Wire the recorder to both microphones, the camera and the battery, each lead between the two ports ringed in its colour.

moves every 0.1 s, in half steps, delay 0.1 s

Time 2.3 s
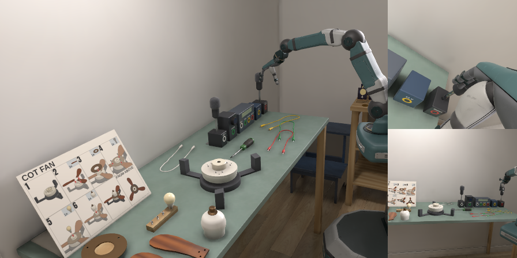C522 R599635745499600499434500575096t515488623i521606624m504606625e680573660

hold
Rm500498500
Ri498500500m500481499
Ri496500500m500456485
Ri495500500m501444462
Rm502457456
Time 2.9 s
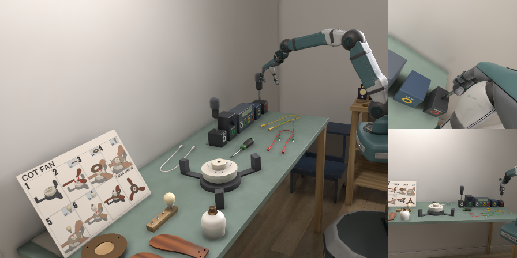C522 R599635745499600499434500575087t515488623i519605624m504574618e680573660

Ri498500500m502480467
Rm501495486
Rm501498493
Rt500501500i499499500m500500495
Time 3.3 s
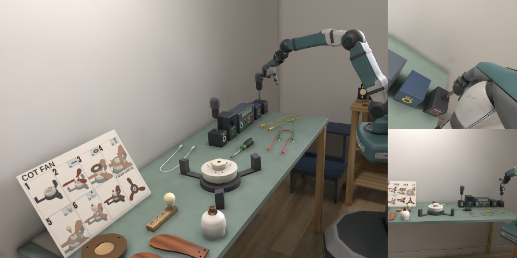C522 R599635745499600499434500575071t515488623i516605624m506543579e680573660

R499494498t500511501i499489501
R499484496t500514501
R499484488498502504500t500514499i500485496
R497496477496506505500t500512493i500487489
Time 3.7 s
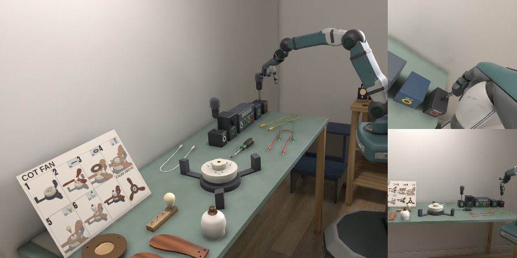C522 R599633744499600499434500575055t515499624i515595625m506544574e680573660

R494520462493510510500t500513486i501486483
R493544450492514516500t500511484i501489486
R492564443490518517500t501511488i501490493
R491576442487520520500t501507496i500501500
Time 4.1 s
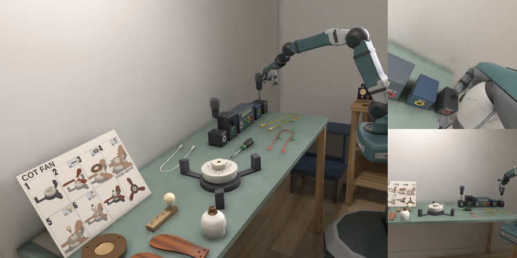C522 R597639735490599495441498581030t516515610i516577608m506544574e683571655

R490584440487520520500t501508497i501495498m500500498
R490588440487518520500t501504499i501495499m501500500
R489590443489516518500t500502499i501494499m500500501
R492596446488514517500t500501500m500500501
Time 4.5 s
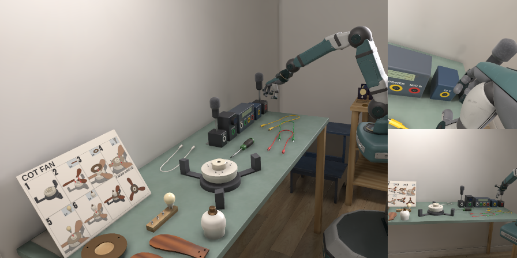C522 R595657723474596489453498588019t517523606i517571607m507544573e684569652

R492594453490510513500
R493586465493508510500t500502500
R495566476495504506500t500506498i501492497m500500498
R498546487t501514495i502485494m500500497
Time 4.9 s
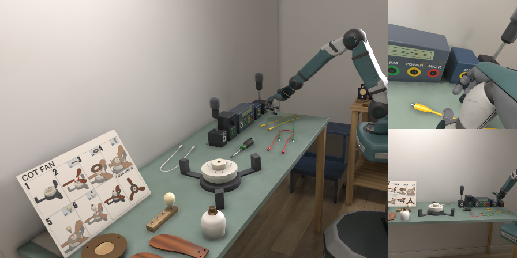C522 R593676714465592485460500592017t517524606i517569607m506544574e679571654

R499524496t500499500i499501501m500500501
R500508500i499507503m500500502
R500502500
hold
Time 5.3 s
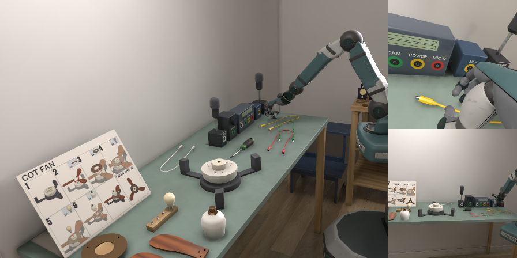C522 R593681713464592484460500592014t517526606i517568607m506543574e676573655

hold
R492502499
R479504496500496500500
R464516492500494500500
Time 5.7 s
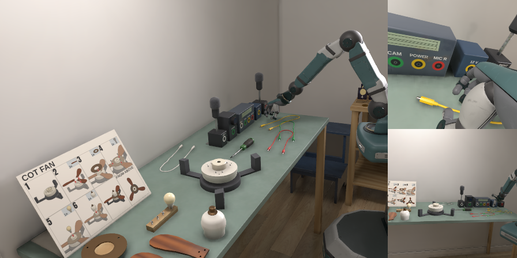C522 R591681712464592484460500592017t517524606i517570608m506544575e675573656

R453530488500492500500
R462540489500494500500
R478540494501496502500
R492534496
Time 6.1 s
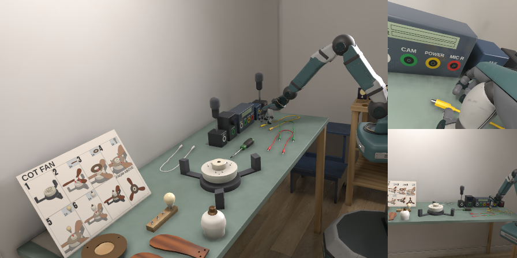C522 R584688711466592482455500590017t517524606i517570608m506544575e669577658

R499526498
R500516500
R500508500
hold
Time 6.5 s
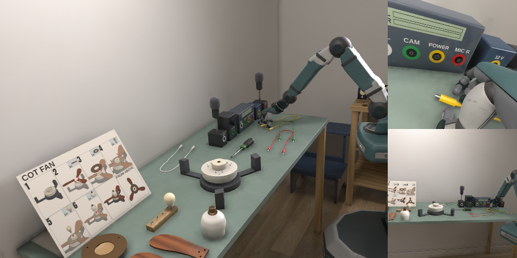C522 R583692710465592483455499589017t517524606i517569607m506544575e665580660

Rt500500501
hold
R500504500
R500502500t500501501i500499500
R501500502t500504501i500495500
hold
Rt500504500i500495500
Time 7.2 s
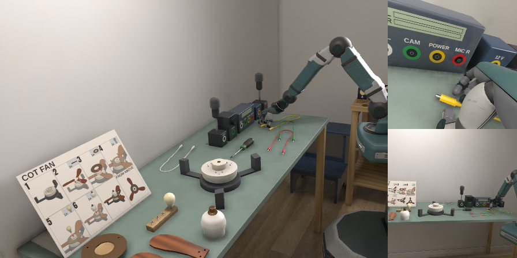C522 R583691710465592483455500589014t517526606i517567608m506544575e666580660

Ri501495500
Rt500502500i501495500
Rt500497500i501495500
Ri500495500
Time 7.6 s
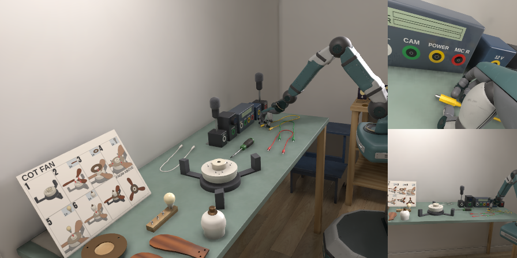C522 R583691710465592483455500589008t518529606i518561608m506544575e666580660

Ri500495500
Ri500495500
Ri500495500
Ri501495500
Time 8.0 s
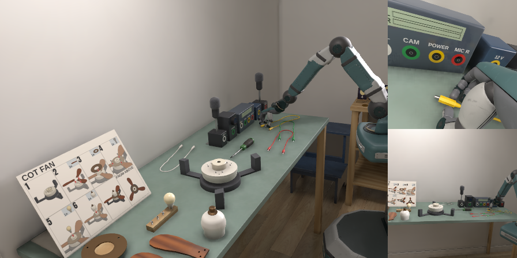C522 R583692710465592483455500589008t518526606i519556608m506544574e666580660

Rt500503500i501498499
Rt500508498i501495496m500500497
Rt500510497i501493495
Ri501494497m500500497
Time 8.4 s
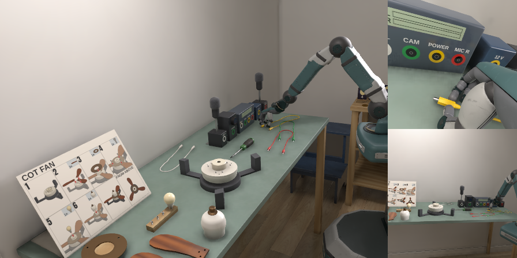C522 R583692710465592483455500589002t518530606i519552607m506544573e666580660

Rt500504498m500500497
R500496500m500500497
R498492501i501492495m500500497
R498484501m500500497
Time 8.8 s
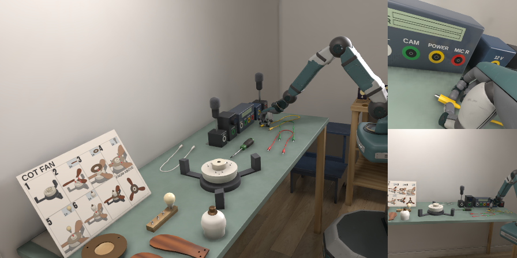C522 R583691710465592483455500589001t519533606i519553608m506544569e666579660

R500476500
R502470499m500500497
R500466500
R500464500m500500497
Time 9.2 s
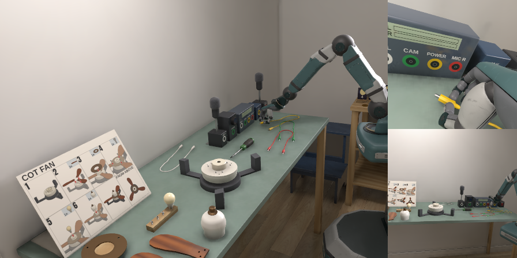C522 R583686710465592483455500589001t519533606i519553608m507544566e668578659

R500468500
R500478500
Rt499502498m500501498
hold
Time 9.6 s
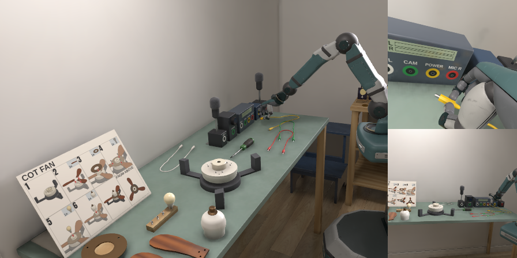C522 R583680710465592483455499589001t519533606i519553608m507544564e671575656

hold
hold
R507500502494506499500
R516502508490512500500
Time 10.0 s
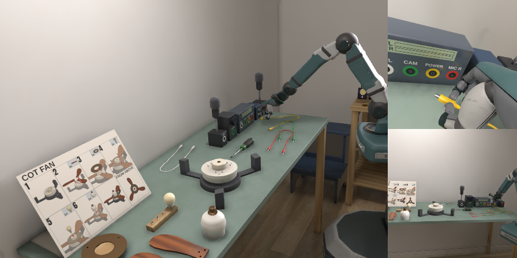C522 R583680710465592483455500589001t519533606i519553608m507545562e671575656

R523502520480526500500
R527506532470538500500
R529506541463550501500
R531506544459556499500
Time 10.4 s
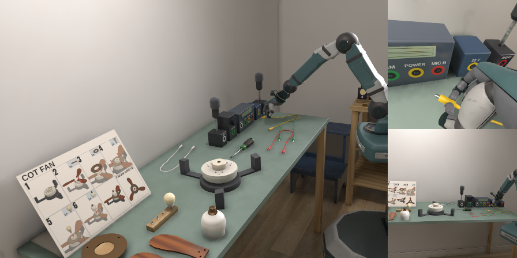C522 R588681715460588475476516596001t519533606i519553608m507545562e672575658

R532506546459560499500
R529506545460560497500t498503497i502491494
R527506545465560497500t498505497i502489493
R524506545468556497500t498506496i502489492
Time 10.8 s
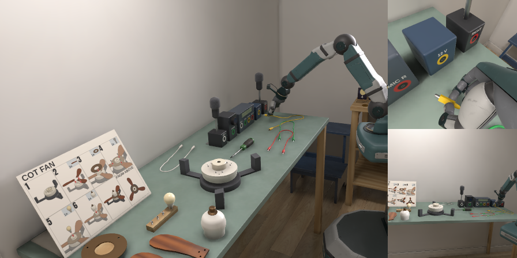C522 R593682724448580470518545588001t518533606i519553608m507545562e672577663

R516506541475546497500t499508495i503487491
R509504536482534496500t500509494i502486490
R501502527490520497500t500508494
R494500522494512499500t500506495i503488491
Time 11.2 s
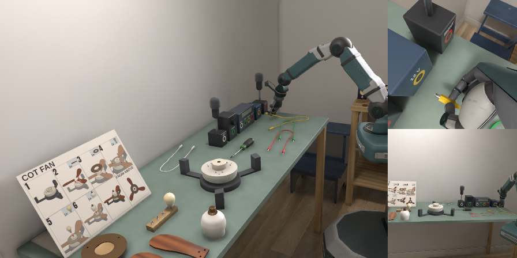C522 R596683732441577474544557569000t518534606i519553608m507545562e669581668

Rt499501498i502491494
R498500504
hold
hold
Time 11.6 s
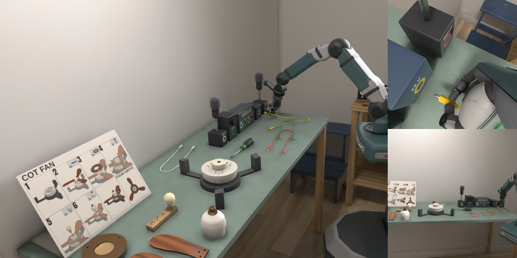C522 R595683734440576475547558567001t518533606i519553608m507545562e668583670

hold
hold
R495500506
R487500512
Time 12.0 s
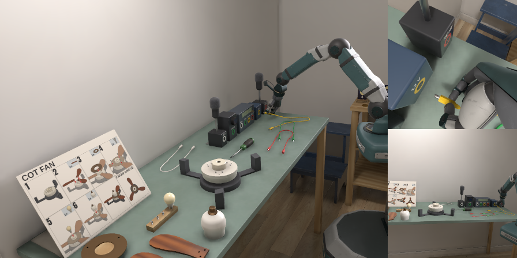C522 R595683734440576475547558567001t518532606i519553608m507545562e668583670

R479500519
R476500518
R479500516
R483500510
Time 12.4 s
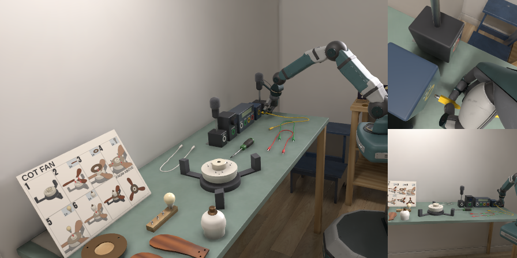C522 R590683738441576475547558567001t518532606i519553608m507545562e666586672

R488500507500498500500
R489500506
Rt499503498i502491494
R496498501501500502500t499505497i502489493
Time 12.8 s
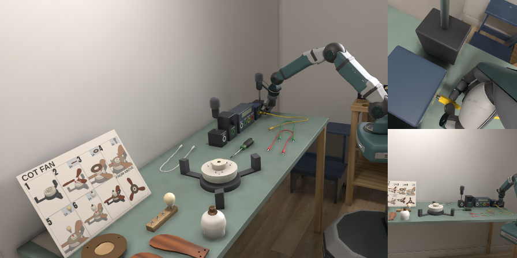C522 R588683739441577474546558567001t517532606i519553608m507545562e664588674

Rt500507496i503488491
Rt500508495i503486490
Rt500509494i503485488
R497498502t501514491i505480484m500500501
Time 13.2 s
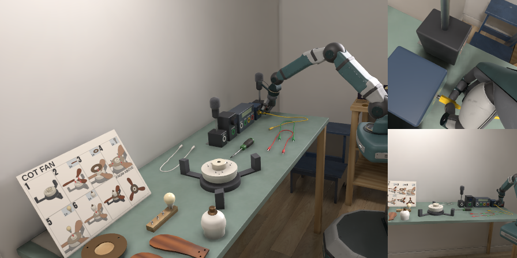C522 R588683739441576475546558567001t517534606i519553608m507545562e664588674

R494498505t502519488i506477480
R490498507t502519487i506477479
R489498508t503522486i507474477
R490498507
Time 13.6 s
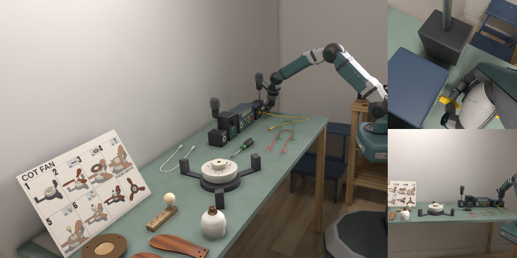C522 R587683740441576475546558567000t517534606i519554608m507545563e663589674

hold
hold
R494498505
R492500506
R490500507
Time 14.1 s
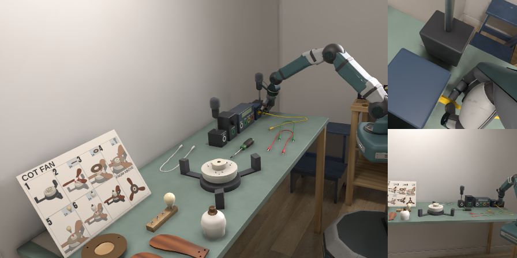C522 R587683740441576474546558567000t517534607i519553609m507545563e663589675

R489500508
R486500511
R484498509t504523483i506475478
R483498510
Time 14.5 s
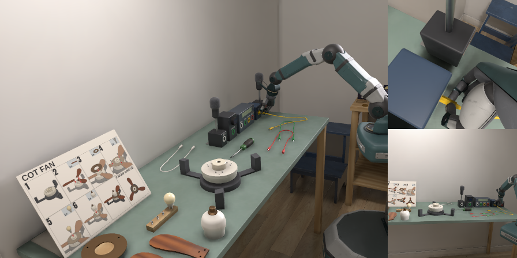C522 R587683740441576474546558567000t515534607i519553609m507545563e663590675

R482498509500498500500
hold
hold
R494500505501500502500
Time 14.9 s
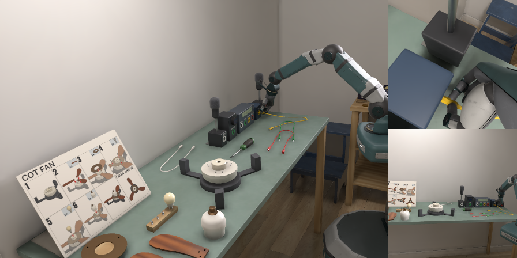C522 R586683740441577474546558567000t514535606i519554609m507545563e662590675

R500502500
R503502498
R503502498
Rt505521485i506476479m500500499
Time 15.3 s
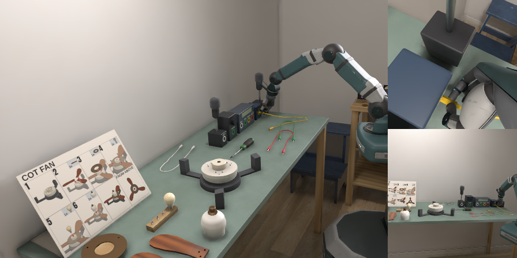C522 R586683740441576475546558567000t515535607i519554609m507545563e663589674

R502500499t504517488i505479483m500501498
Rt503514490i504481486
Rt504517488i505479484
Rt504519486i505477481m500500501
R500500500t504520485i506476480
R497500502t503519487i505478482
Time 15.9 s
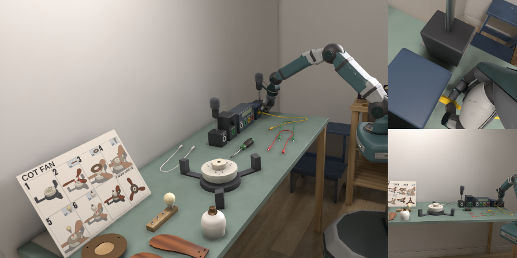C522 R587683740441576474546558567000t516535607i519553609m507546562e663589674

R495500504t502512492i503485490
R498500501t501502499i501497499m500500499
R501498502t501498500i500501500
R510490503500502500500t500496500i499504500
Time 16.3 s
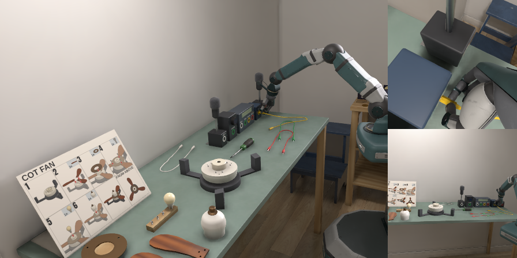C522 R587683740441576474546558567001t516534607i519554610m507546562e663589675

R520478503500504500500t500499500i499501500
R534464499500504500500t500497500i499506500m500500501
R544454489500504500500t500490501i499513499m500498506
R548446474t501493500i499512498m500498508
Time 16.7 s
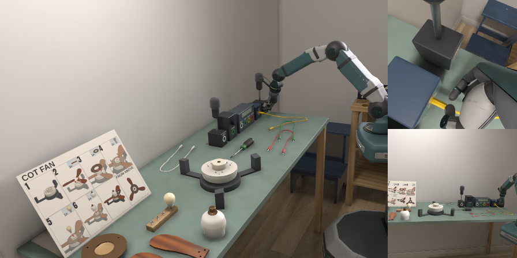C522 R592677740440576476547558566006t516531607i518558610m507545562e666586673

R543446465t501496499m500500506
R530458470m500500506
R516476481m500500505
R504490492
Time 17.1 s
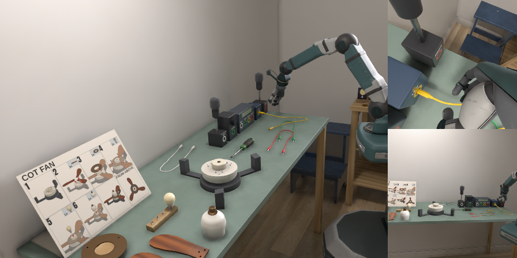C522 R600667734440576477548558566016t517525607i517569608m507544571e674577665

R500498497m500500503
hold
hold
R500490497
R501480494503496500500
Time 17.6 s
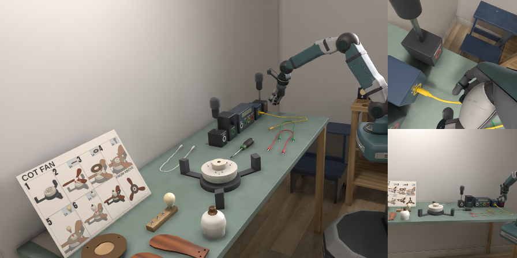C522 R600667734440576476548558566016t517525606i517569608m507544574e675576664

R501476482507486502500
R502480466511474502500
R502490453520460503500
R503502445527450502500
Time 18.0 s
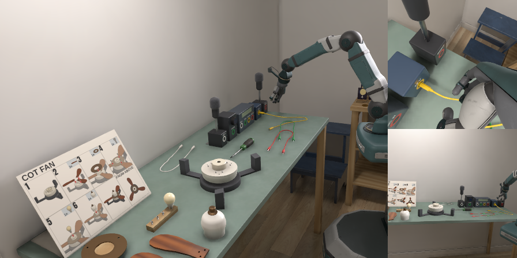C522 R600662730442577474540555573016t517525606i517569608m507544574e678574660

R503512440532446503500
R501518439534446502500
R501522439536446501500
R501526439536446501500
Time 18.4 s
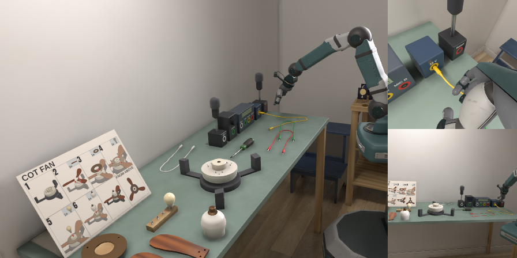C522 R601665717451582471507536593016t517525606i517569608m507544574e684569652

R501532439536448498500
R501538439534452499500
R500544447530462500500
R500546457522470499500
